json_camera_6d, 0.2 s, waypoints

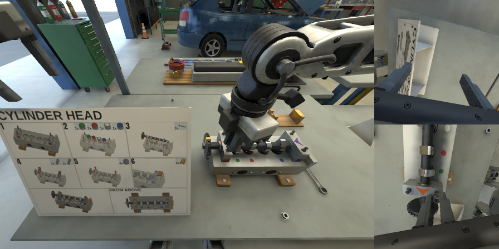R 112 49 320, 0 68 73, 34 69 -64, 12. L -330 -93 267, 0 68 73, 0 -73 68, 95. Base. Head 0 47. Camera 431, 0 -68 -73
{"right": {"position": [0.112, 0.049, 0.320], "rotation": [0.940, -0.248, 0.236, 0.342, 0.686, -0.642], "gripper": 0.012}, "left": {"position": [-0.330, -0.093, 0.267], "rotation": [-1.000, 0.005, 0.001, -0.003, -0.730, 0.684], "gripper": 0.095}, "base": [0.000, 0.000, 0.000], "head": [0.000, 0.820]}

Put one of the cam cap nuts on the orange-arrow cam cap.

{"right": {"position": [0.112, 0.052, 0.324], "rotation": [0.940, -0.248, 0.236, 0.342, 0.686, -0.643], "gripper": 0.000}, "left": {"position": [-0.330, -0.093, 0.267], "rotation": [-1.000, 0.006, 0.001, -0.004, -0.730, 0.684], "gripper": 0.095}, "base": [0.000, 0.000, 0.000], "head": [0.000, 0.819]}
